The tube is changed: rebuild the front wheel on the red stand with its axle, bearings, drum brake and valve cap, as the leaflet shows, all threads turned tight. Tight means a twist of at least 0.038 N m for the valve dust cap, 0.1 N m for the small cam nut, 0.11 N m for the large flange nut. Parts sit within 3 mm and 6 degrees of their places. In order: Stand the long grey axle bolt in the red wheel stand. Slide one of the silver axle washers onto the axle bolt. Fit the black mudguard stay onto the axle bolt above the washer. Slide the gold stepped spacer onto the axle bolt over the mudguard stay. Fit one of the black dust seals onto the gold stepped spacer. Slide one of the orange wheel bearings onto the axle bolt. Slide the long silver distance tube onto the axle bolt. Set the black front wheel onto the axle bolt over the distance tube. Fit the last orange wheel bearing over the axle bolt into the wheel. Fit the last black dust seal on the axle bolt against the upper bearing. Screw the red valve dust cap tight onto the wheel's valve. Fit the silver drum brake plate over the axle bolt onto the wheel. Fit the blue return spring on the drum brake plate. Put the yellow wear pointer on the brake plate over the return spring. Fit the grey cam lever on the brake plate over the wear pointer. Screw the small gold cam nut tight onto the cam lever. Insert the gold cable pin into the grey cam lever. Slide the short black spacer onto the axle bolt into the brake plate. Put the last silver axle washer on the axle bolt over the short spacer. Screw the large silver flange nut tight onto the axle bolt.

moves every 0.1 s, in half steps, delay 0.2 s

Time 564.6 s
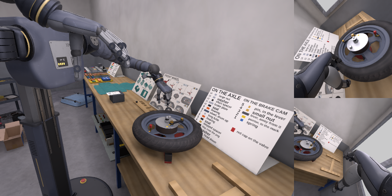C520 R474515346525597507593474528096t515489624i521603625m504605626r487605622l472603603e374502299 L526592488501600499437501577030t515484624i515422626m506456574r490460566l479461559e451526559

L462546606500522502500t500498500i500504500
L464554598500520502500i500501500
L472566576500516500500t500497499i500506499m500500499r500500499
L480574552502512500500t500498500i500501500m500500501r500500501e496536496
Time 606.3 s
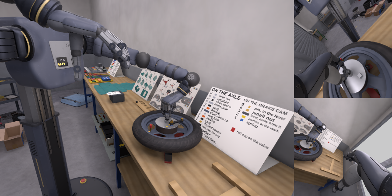C520 R474515346525597507593474527096t515489624i521603625m504605626r487605622l472603603e374502299 L530590440495600499600505504005t515467624i518440626m507455563r490457555l478458551e496525481

Lt499503499i500497499
Li500497500
L500500500502500500500t500502500m500500501
Li498498500m500501505r500500503l500502503
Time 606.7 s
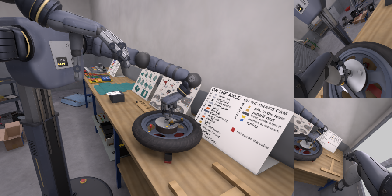C520 R474515346525597507593474528096t515489624i521603625m504605626r487605622l472603603e374502299 L530590440496600500600504500009t514470624i519437625m507455563r490458556l478458551e496524480

Lm500502507r500501504l501503505
L502500502500492500500t501501501i498499500m500501507r500502507l500501503
L502500502500456500500t501501500m500500506r500500504l501502503e502500544
L502500502500416498500i499499500m500500502r500500504l501501503
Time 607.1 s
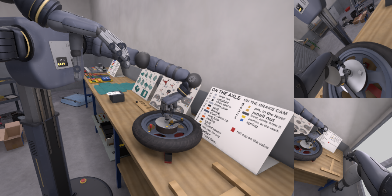C520 R474515346525597507593474527096t515489624i521603625m504605626r487605622l472603603e374502299 L530590440496600500600504502011t514472624i516435625m507457570r490459560l478460555e496524480

L500500504500396500500m499500502r500500502l501501503
L500500504498392500500i499500500r500500502e480514632
L500498504498392500500r500500502l500500501
L498496500498392500500m500500501l500500501e464498622
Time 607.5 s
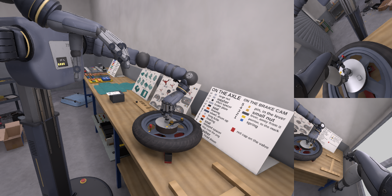C520 R474515346525597507593474527096t515489624i521603625m504605626r487605622l472603603e374502299 L530590441497600499575503567012t515472624i516434625m506457573r490459564l479462558e494527503

L496498500498396498500r500501501
L496500500498402498500e468476586
L498500500498414500500
L498498500496430500500e486470538
